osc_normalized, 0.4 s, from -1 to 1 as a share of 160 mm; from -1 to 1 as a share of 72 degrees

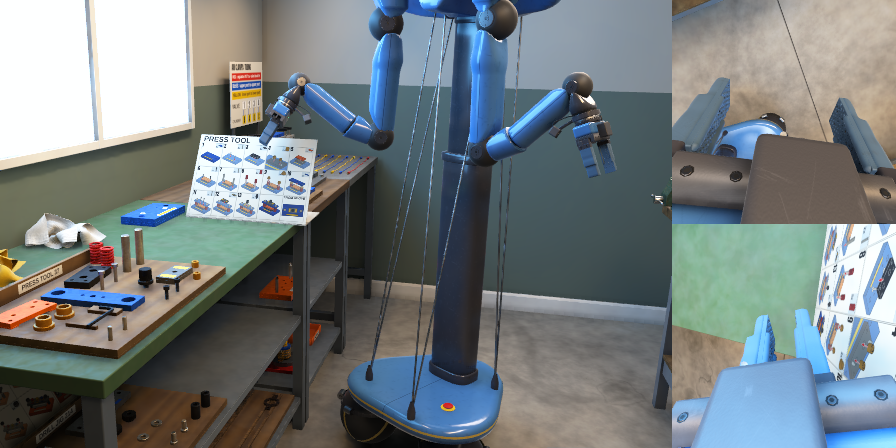R 426 -410 1118, 59 -7 -80, -56 -76 -34, 22. L 48 553 1118, -4 40 -92, 100 9 0, 94. Base. Camera 1640 1343 1376, -64 -73 -24, -76 65 2

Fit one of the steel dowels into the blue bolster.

[0.000, 0.000, 0.000, 0.000, 0.000, 0.000, 0.53, 0.000, 0.000, 0.000, 0.000, 0.000, 0.000, -1.00, 0.191, 0.072, 0.000]
